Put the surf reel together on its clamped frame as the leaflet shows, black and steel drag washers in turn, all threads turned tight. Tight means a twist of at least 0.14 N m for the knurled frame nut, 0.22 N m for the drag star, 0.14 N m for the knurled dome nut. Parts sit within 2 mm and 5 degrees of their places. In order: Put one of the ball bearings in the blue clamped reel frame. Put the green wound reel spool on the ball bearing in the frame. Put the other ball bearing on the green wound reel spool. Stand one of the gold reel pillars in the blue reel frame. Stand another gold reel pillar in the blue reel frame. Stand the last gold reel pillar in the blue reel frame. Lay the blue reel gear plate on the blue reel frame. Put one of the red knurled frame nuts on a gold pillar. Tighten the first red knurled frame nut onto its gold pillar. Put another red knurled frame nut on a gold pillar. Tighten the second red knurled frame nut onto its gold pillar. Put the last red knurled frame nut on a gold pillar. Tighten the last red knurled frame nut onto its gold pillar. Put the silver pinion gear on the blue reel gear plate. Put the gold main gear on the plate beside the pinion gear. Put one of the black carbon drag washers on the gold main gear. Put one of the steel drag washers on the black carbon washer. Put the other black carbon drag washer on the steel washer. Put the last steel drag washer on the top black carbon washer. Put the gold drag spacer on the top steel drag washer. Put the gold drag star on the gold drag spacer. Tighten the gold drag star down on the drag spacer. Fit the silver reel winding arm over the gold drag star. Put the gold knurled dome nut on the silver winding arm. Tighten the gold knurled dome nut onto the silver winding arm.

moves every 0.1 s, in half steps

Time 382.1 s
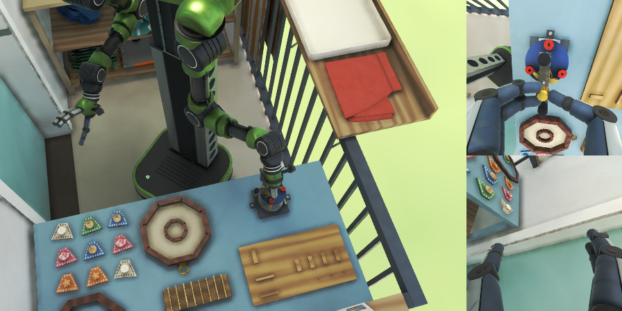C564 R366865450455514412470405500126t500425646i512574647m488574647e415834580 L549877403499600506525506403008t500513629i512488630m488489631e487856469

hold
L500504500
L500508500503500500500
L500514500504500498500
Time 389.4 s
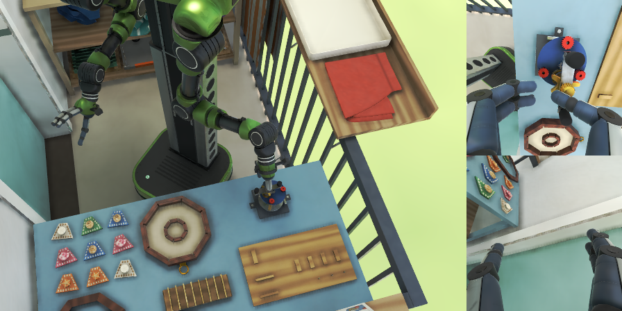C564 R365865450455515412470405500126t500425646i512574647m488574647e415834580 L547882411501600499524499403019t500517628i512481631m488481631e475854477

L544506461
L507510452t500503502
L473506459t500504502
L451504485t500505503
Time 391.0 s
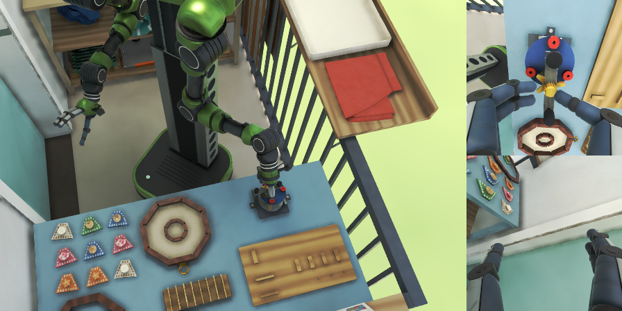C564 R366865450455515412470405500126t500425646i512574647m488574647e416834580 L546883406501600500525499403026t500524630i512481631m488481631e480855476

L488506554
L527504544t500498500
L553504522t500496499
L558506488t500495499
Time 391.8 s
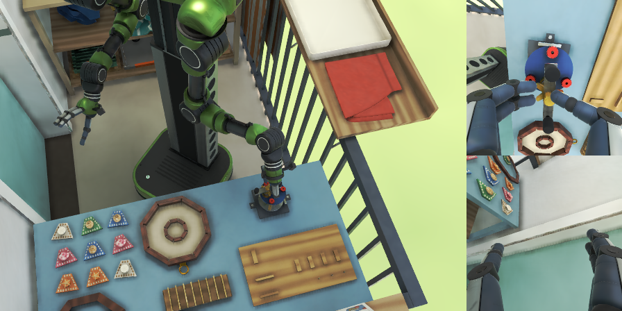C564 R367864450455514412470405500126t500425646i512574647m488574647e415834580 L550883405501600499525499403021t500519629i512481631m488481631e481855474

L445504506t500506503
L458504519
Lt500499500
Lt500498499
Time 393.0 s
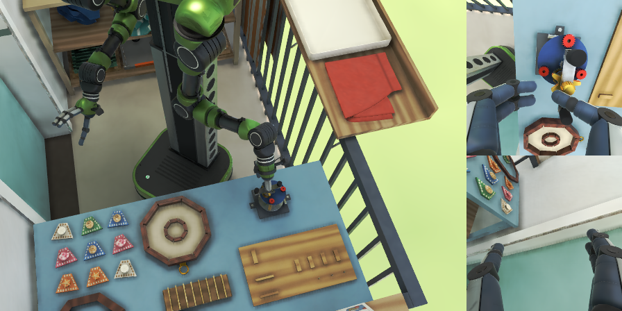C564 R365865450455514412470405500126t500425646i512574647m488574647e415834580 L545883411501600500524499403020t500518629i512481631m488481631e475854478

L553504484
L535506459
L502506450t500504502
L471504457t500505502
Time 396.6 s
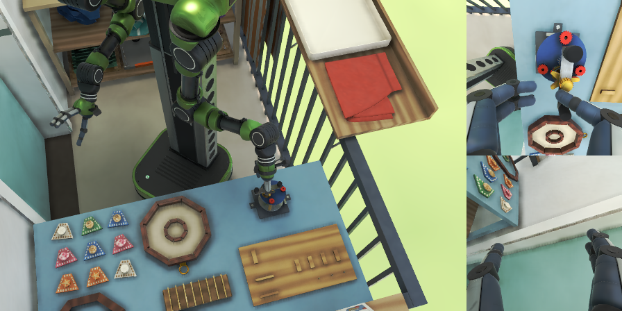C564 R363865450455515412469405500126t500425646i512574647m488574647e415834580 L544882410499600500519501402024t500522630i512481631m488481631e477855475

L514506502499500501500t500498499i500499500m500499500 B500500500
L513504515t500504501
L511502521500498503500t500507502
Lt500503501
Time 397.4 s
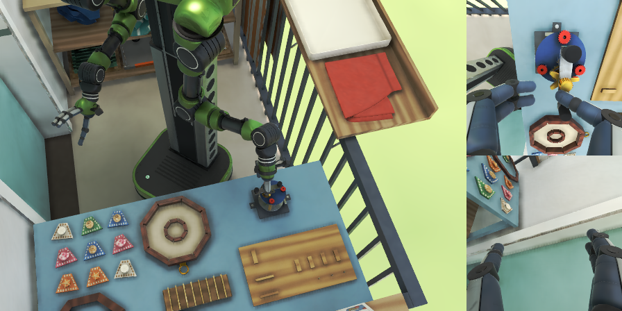C564 R365865450455515412470405500126t500425646i512574647m488574647e416834580 L544882410498600500517500401027t500524630i512480631m488480631e477855476

L507504504t500498500
L504504504t500498500
L500504506t500497500
hold
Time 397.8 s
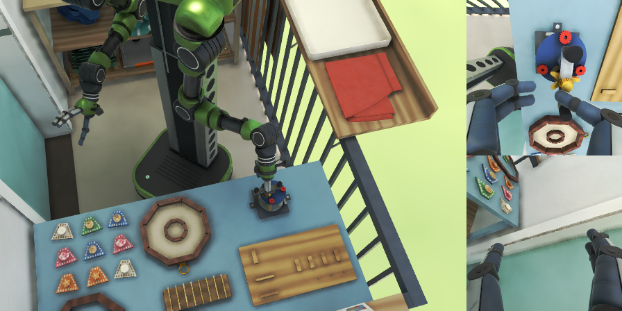C564 R365865450455514412470405500126t500425646i512574647m488574647e415834580 L544882411498600500518501402026t500523630i512480631m488480631e477855476

Lt500496499
hold
Lt500499500
Lt500501500
hold
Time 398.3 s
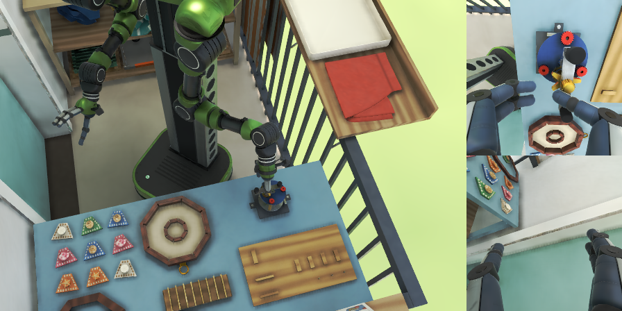C564 R365865451455514412470405500126t500425646i512574647m488574647e415834580 L544883411498600500519501402023t500521630i512480631m488480631e476855476

hold
hold
L500484500
L503470497
L509470484
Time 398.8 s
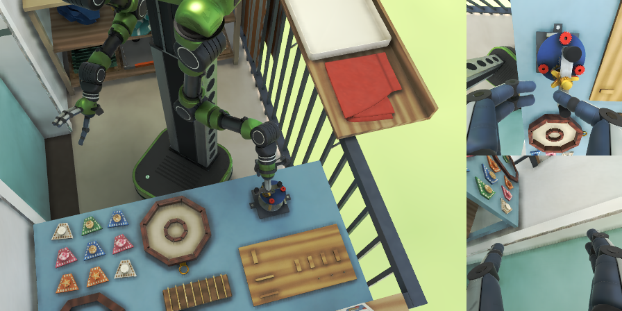C564 R365865451455514412470405500126t500425646i512574647m488574647e415834580 L544880411498600500519501402024t500521630i512480631m488480631e477855476

L517482470
L524498459
L525512458
L519526468
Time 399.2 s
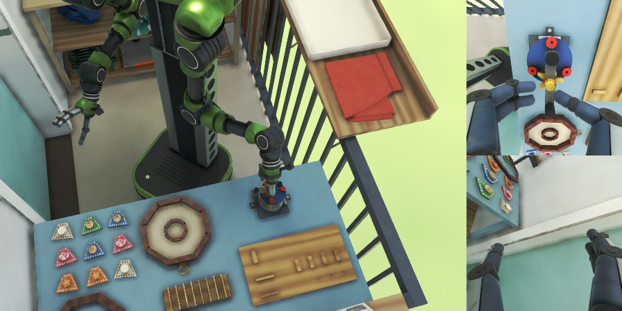C564 R365865451455514412470405500126t500425646i512574647m488574647e415834580 L548879405498600501519501402024t500521630i512480631m488480631e482856472

L511536483
L504530493
L501520499
hold
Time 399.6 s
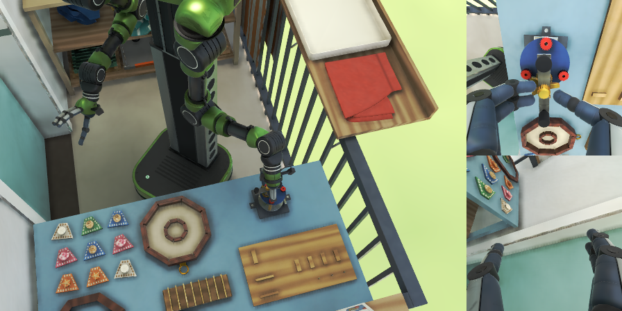C564 R365865451455514412470405500126t500425646i512574647m488574647e415834580 L549883403498600500519501402024t500521630i512480631m488480631e483856471

hold
hold
hold
L500504500507482501500t500499500i500501500m500501500
L501504499516464504500
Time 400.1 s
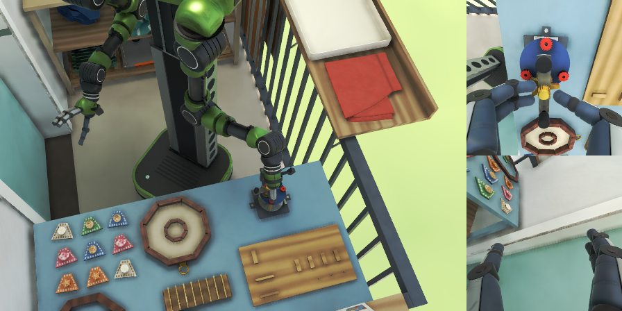C564 R365865451455514412470405500126t500425646i512574647m488574647e415834580 L549883403498600501520501402024t500521630i512480631m488480631e483856472

L504504498521452503500
L504504498521452503500
L504504498516464504500
hold
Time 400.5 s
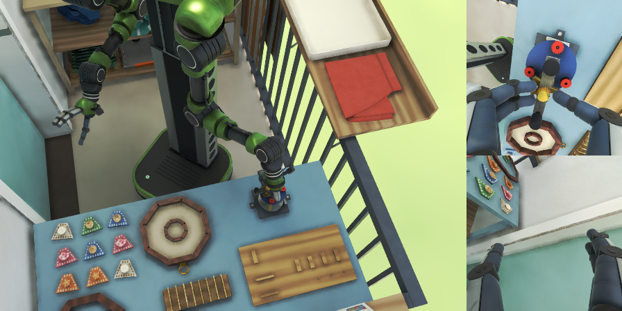C564 R365865450455514412470405500126t500425646i512574647m488574647e415834580 L549884403494599511543512411022t500520630i512481631m488481631e486856469

L500502500
hold
hold
hold
Lt500496500i500504500m500504500
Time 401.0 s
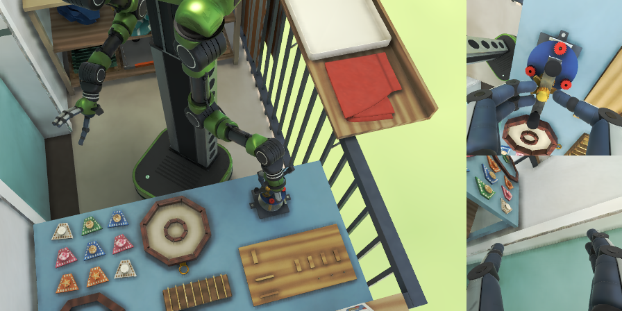C564 R365865451455514412470405500126t500425646i512574647m488574647e415834580 L549884403493599512547514413022t500520630i512481631m488481631e487856469

Lt500495500i500505500m500505500
Lt500495500i500505500m500505500
Lt500495500i500505500m500505500
Lt500495500i500505500m500505500
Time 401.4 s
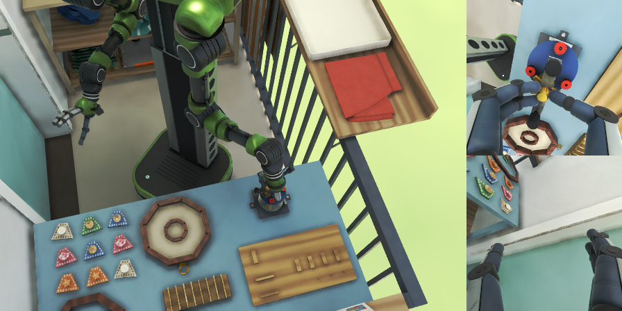C564 R365865451455514412470405500126t500425646i512574647m488574647e415834580 L549884403493599512547514413011t500514630i512487631m488486631e487856469

Lt500495500i500505500m500500499
Lt500501500i500505500
Lt500501499i500503499
Lt500491494i500505496m500508496
Lt500484490i500509494m500513494
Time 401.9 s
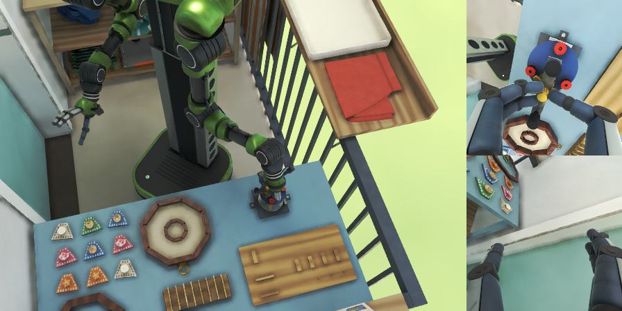C564 R365865451455514412470405500126t500425646i512574647m488574647e415834580 L549884403493599512547514413008t500514629i512491631m488486630e487856469

L500502500500502500500t500488493i500506496m500510496
L499500499500516500500t500489493i500506497m500511496
L499500499500530500500t500487492i500507496m500513495
L499500499499542499500t500486490i500508495m500513493
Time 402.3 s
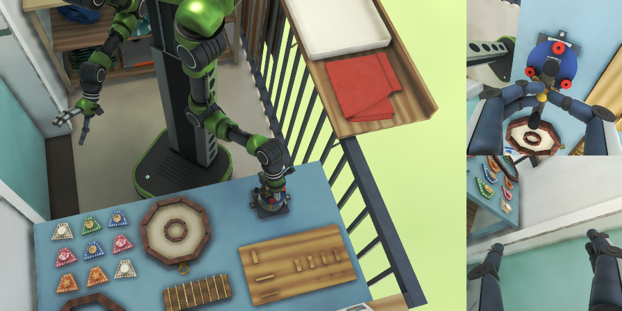C564 R365865451455514412470405500126t500425646i512574647m488574647e415834580 L549884403494599513541514410005t500512629i512492630m488486631e487856468

L499502499499546499500m500514493
L499502499499548499500t500485490i500508495m500515492
L499502499500550500500
L499502499500550500500t500485489i500507496m500516491
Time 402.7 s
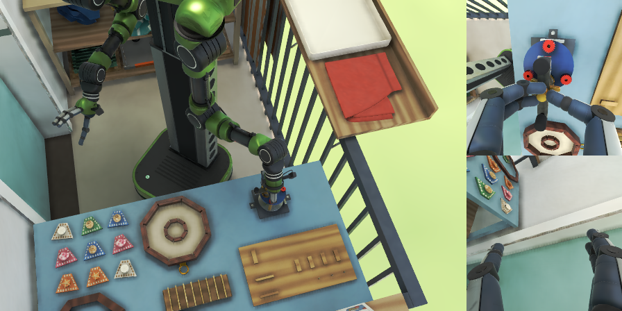C564 R365865451455514412470405500126t500425646i512574647m488574647e415834580 L549884403497599514517514402004t500511628i512494628m488486631e488856467

L499502499500550500500t500484489i500508496m500517491
L497502500499550499500t500483488i500508495m500518490
L497502500499550499500t500482487i500509495m500519489
L497502500499552499500
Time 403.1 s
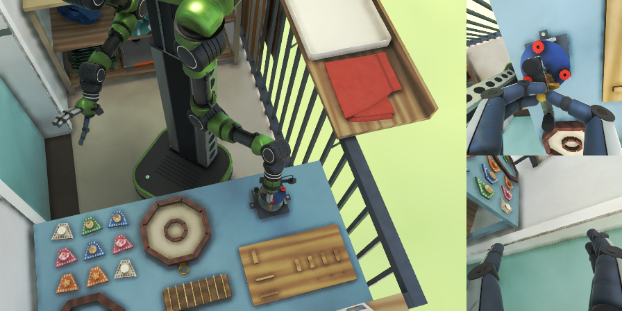C564 R365865450455514412470405500126t500425646i512574647m488574647e415834580 L549884403501599514490514402003t500510628i512495628m488486631e490856466

L497502500500548500500m500519488
L497502500499536501500
hold
hold
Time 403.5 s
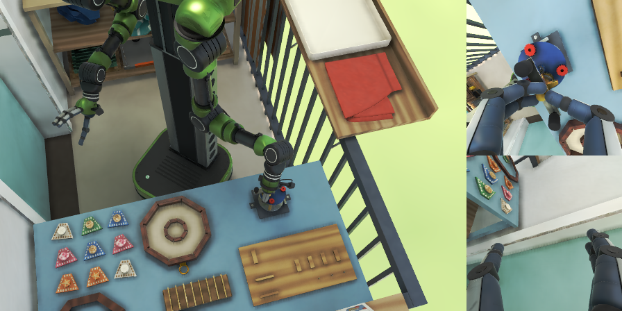C564 R365865450455514412470405500126t500425646i512574647m488574647e415834580 L549884403504599514469514406002t500509626i512494629m488485632e491856465

Lt500485490m500520486
hold
hold
Lt500492496i500505498m500511494
Lt500499500i500501500m500501500
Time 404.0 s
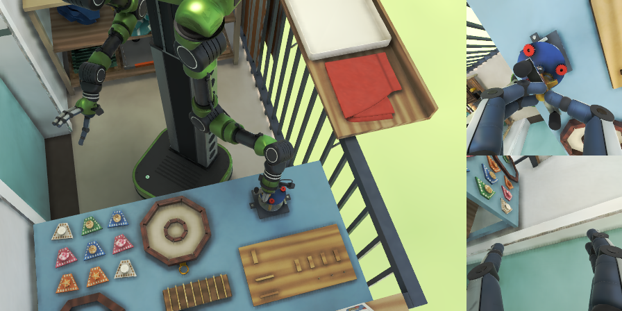C564 R365865450455514412470405500126t500425646i512574647m488574647e415834580 L549884402504599513468514406002t500509627i512494629m488485632e491856465

Lt500501500i500499500m500499500
Lt500502500i500497500m500497500
Lt500503499i500496500m500496500
Lt500507500i500489500m500494499
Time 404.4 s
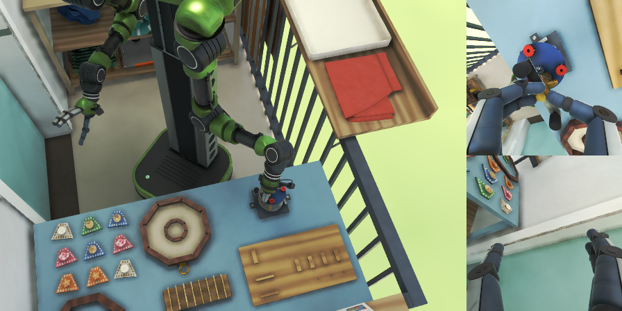C564 R365865450455514412470405500126t500425646i512574647m488574647e415834580 L549884402504599513468514406008t500512627i512492629m488482632e491856465

Lt500509501i500486501
Lt500508502i500486502m500499499
Lt500503502i500494501m500501499
Li500500501m500502499
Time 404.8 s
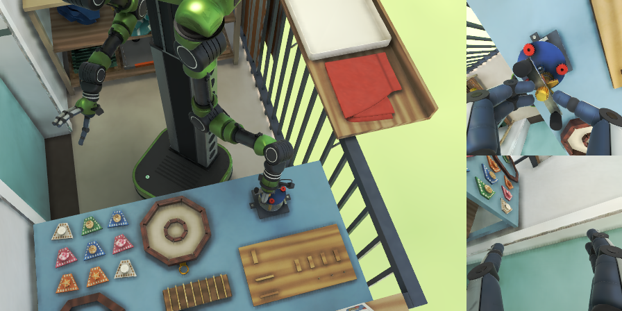C564 R365865451455514412470405500126t500425646i512574647m488574647e415834580 L549884403504599513468514406023t500520629i512480630m488480631e491856465

Lt500500501
Lm500501500
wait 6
L501502501501480499500
L501502501501458499500
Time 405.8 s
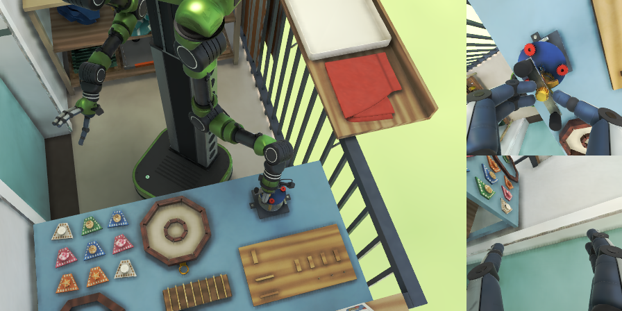C564 R365865451455514412470405500126t500425646i512574647m488574647e415834580 L549884403503599514473514405022t500520629i512481631m488481631e491856465

L501502501500442497500
L501502501499434499500
L501500501499436499500
L501502501499440499500
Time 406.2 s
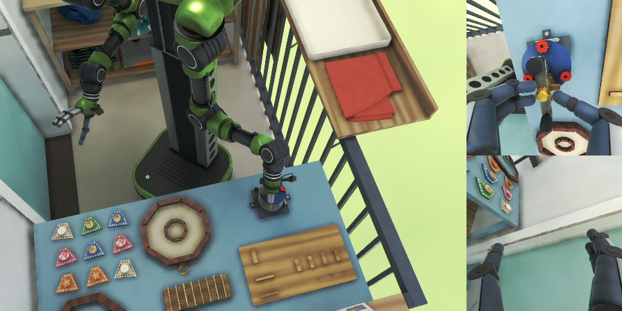C564 R365865451455514412470405500126t500425646i512574647m488574647e415834580 L549884403499599514506514401022t500520629i512481631m488481631e489856467

L501502501500444500500
L501502501500446500500
L501502501501446499500
L501502501500450497500
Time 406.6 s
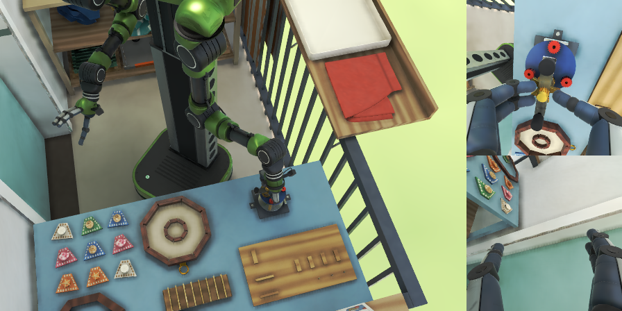C564 R365865451455514412470405500126t500425646i512574647m488574647e415834580 L549884403495599514535515408022t500520629i512481631m488481631e488856468

L500502500500464497500
hold
L500502500500492500500
hold
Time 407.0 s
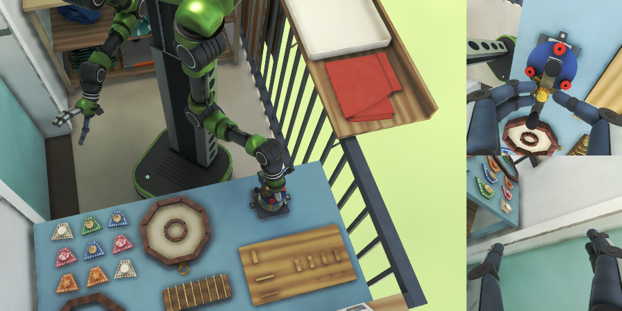C564 R365865451455514412470405500126t500425646i512574647m488574647e415834580 L549884403494599513546514412022t500520629i512481631m488481631e487856469

hold
hold
Lt500495500i500505500m500505500
hold
Lt500495500i500505500m500505500
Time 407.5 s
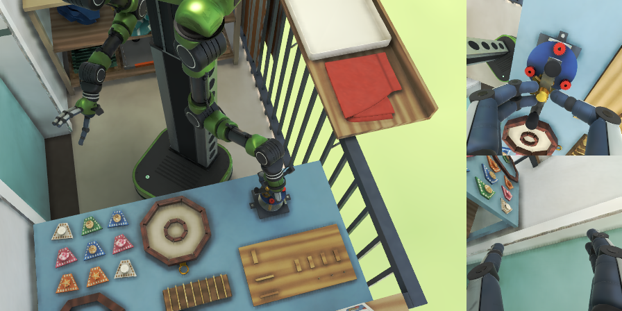C564 R365865451455514412470405500126t500425646i512574647m488574647e415834580 L549884403494599513546514413015t500516629i512485631m488484631e487856469

Lt500495500i500505500m500505500
Lt500495500i500505500m500500499
Lt500495500i500505500m500499499
Lt500501500i500505500
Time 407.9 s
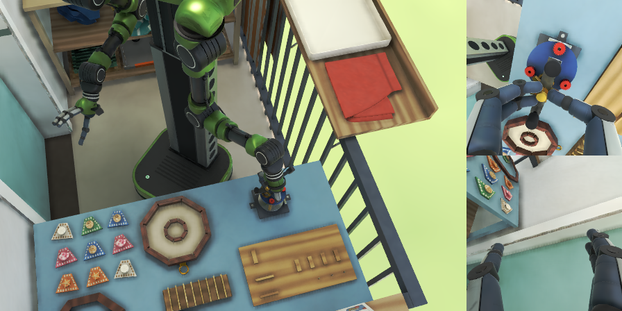C564 R365865451455514412470405500126t500425646i512574647m488574647e415834580 L550884403494599513546514412009t500512630i512489631m488484631e487856469

Lt500499499i500500499m500501499
Lt500492495i500505497m500508497
Lt500484489i500510493m500513494
hold
Lm500513494
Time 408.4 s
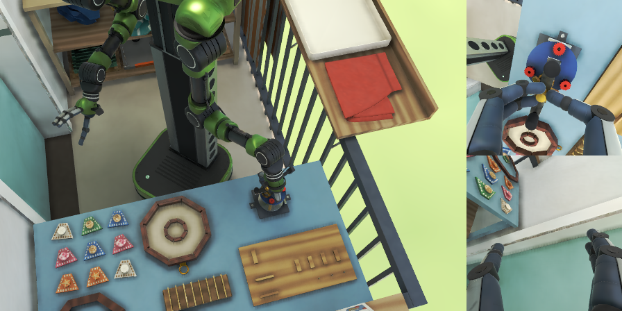C564 R365865450455514412470405500126t500425646i512574647m488574647e415834580 L550884403494599513546514412005t500511629i512494628m488485630e487856469

L499500501500506500500t500484488i500507496m500515492
L499500501500518500500t500482486i500508495m500516491
L499500501500530500500t500482485i500509495m500517490
L499500501500536500500t500481485m500518490
